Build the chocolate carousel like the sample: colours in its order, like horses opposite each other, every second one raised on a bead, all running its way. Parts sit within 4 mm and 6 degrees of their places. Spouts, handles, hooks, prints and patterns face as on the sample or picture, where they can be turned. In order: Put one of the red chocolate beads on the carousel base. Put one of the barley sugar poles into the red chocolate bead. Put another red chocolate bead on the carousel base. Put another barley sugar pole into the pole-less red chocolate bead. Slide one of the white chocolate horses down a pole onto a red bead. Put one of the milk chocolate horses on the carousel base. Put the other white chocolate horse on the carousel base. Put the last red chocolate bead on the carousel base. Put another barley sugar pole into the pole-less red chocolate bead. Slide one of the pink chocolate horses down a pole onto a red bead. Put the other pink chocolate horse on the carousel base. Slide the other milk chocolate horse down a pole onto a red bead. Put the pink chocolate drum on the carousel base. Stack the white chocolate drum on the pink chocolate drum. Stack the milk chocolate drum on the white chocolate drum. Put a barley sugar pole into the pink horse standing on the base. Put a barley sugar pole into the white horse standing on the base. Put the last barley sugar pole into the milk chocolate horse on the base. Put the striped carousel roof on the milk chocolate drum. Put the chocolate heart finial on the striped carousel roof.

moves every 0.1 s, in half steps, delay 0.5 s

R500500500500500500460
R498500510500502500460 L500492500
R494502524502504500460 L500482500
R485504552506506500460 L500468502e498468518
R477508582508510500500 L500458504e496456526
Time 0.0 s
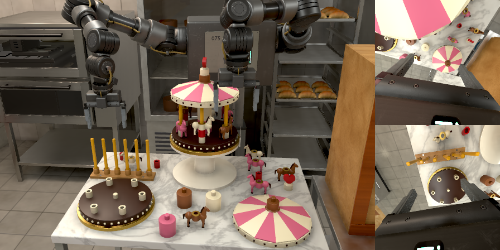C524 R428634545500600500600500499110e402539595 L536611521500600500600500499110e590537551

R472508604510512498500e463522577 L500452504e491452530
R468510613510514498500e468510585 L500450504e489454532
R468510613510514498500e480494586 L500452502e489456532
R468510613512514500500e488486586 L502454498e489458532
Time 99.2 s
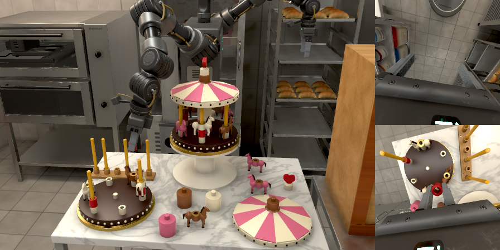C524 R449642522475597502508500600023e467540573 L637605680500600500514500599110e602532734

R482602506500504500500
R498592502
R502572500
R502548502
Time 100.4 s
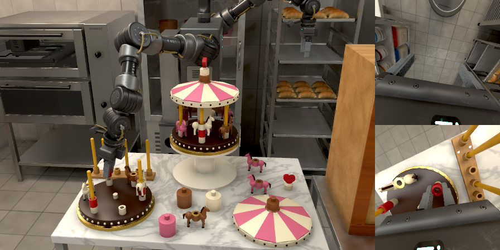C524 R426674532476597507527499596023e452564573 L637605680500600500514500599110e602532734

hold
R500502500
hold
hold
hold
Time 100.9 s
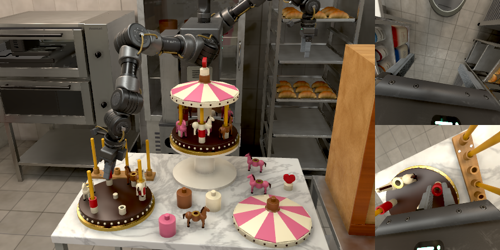C524 R427676532475597506527501596023e451565573 L637605680500600500514500599110e602532734

R500500500500500500513
hold
hold
hold
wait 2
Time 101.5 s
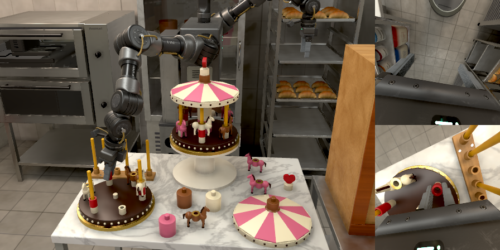C524 R427677532475597506527501596023e451566573 L637605680500600500514500599110e602532734

R500484502
R500466502
R504438502502502500500
R512416506502504502494
R526406512502510506500
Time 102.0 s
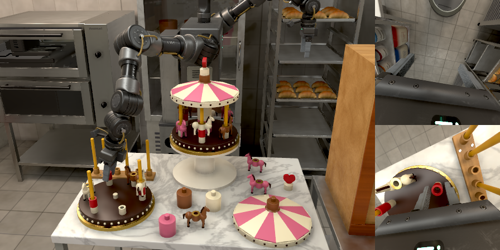C524 R427677532475597506527501596036e451566573 L637605680500600500514500599110e602532734

R544412519504518508500
R558436527506526510500
R563458535508532514500
R551474547508534514500
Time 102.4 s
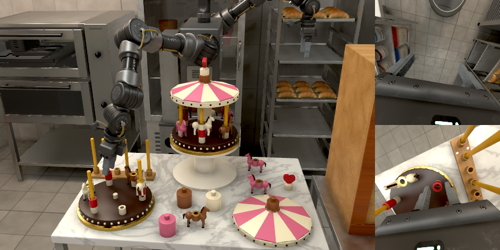C524 R427668532475596507527500596036e452561574 L637605680500600500514500599110e602532734

R531478559510534514500
R507478570510534512500
R491480576510532512500
R483486568510526508500
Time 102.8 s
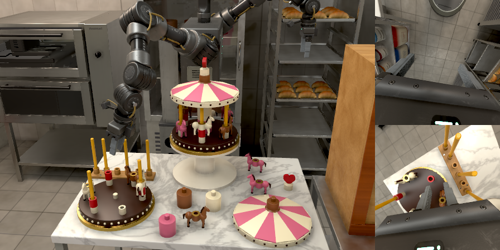C524 R436652537470594513541500591030e457548576 L637605681500600500514500599110e602532734

R485494556508520506500
R489502534506514504500
R494510520
R498508508502504502500
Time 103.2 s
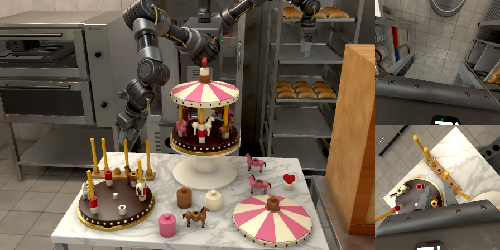C524 R441648549465590526561500579030e461543576 L637605680500600500514500599110e602532734

hold
R500500500500500500500
hold
hold
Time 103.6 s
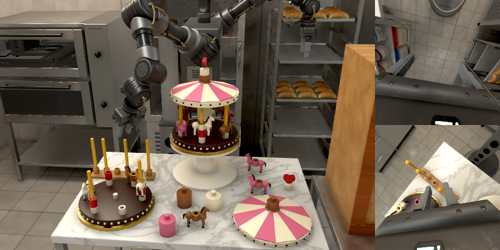C524 R438647559465587535571500571030e459542579 L637605680500600500514500599110e602532734

hold
R500514500
R500528500
R500548498
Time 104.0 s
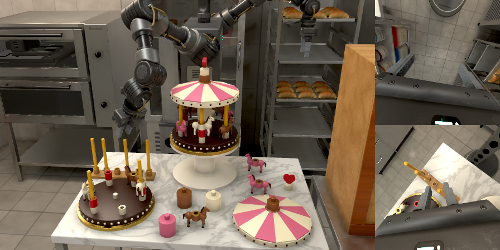C524 R438648560465587536571500570030e459543578 L637605680500600500514500599110e602532734

R500558498
R502552500
R500534500
R500514500
hold
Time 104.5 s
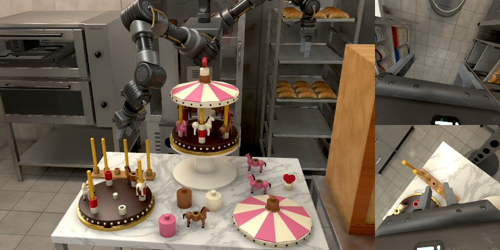C524 R438650560465587536571500570030e458545577 L637605680500600500514500599110e602532734

hold
R500500502500500500479
R500500500
hold
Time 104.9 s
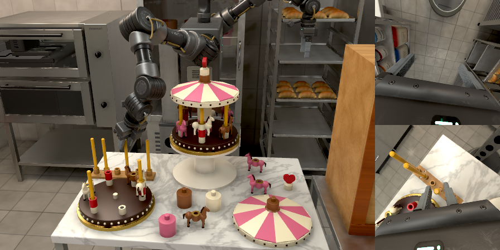C524 R438660559465587536571500570030e457552574 L637605680500600500514500599110e602532734

hold
hold
hold
R500484502498500500497
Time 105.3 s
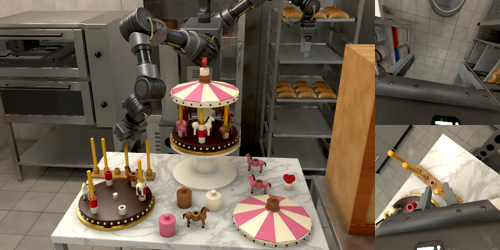C524 R438661559465587536571500570030e457552573 L637605680500600500514500599110e602532734

R498464500
R496434498e506458522
R494412490500496502500e514446524
R481410466500490502500
R469424439500482500500
